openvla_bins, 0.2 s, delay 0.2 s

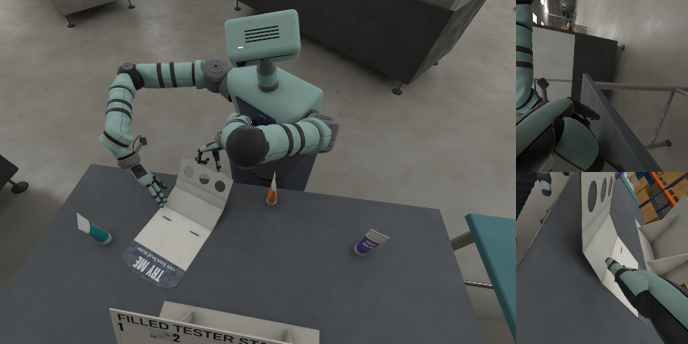R -377 64 808, -21 63 75, 74 60 -30, 22, tips 47 87 63, 22 121 81, 6 123 92. L -188 -13 855, -17 92 34, 98 19 -4, 60, tips 12 10 103, 13 -89 104, 5 -36 62. Base. Camera 735, 3 -57 -82

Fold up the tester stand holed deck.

129 133 137 128 128 128 79 128 128 128 128 128 128 128 129 126 128 128 128 128 128 128 190 128 128 128 128 128 128 128 128 128 128 128 128
